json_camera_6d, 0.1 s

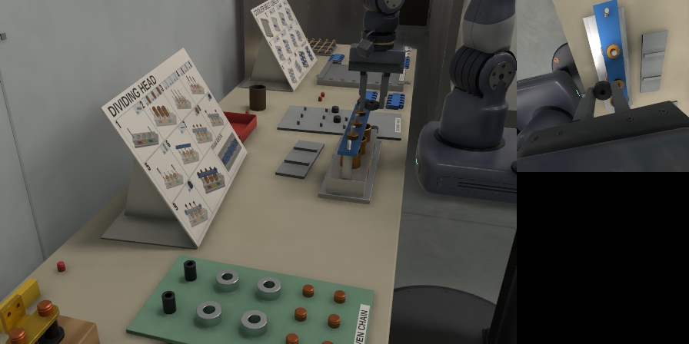R 248 -153 1110, 1 88 47, -98 -9 19, 30. Base. Camera 551, -1 -89 -46
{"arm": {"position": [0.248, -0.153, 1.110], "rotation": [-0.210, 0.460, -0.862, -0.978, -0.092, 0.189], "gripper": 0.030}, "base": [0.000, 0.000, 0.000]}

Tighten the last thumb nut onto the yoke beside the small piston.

{"arm": {"position": [0.230, -0.140, 1.083], "rotation": [-0.053, 0.458, -0.887, -0.999, -0.020, 0.049], "gripper": 0.020}, "base": [0.000, 0.000, 0.000]}
